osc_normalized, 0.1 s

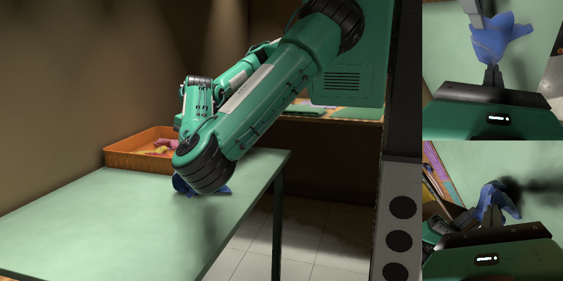R 482 51 130, 1 69 -73, -7 -73 -69, 2. L 456 145 135, 18 -9 -98, -96 18 -20, 2. Base. Camera -27 1189 489, 36 -90 -26, -93 -37 -1

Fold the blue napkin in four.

[-0.008, -0.010, 0.037, -0.009, -0.001, 0.001, 0.94, -0.011, -0.012, 0.030, -0.002, 0.046, 0.066, 0.94, 0.000, 0.000, 0.000]
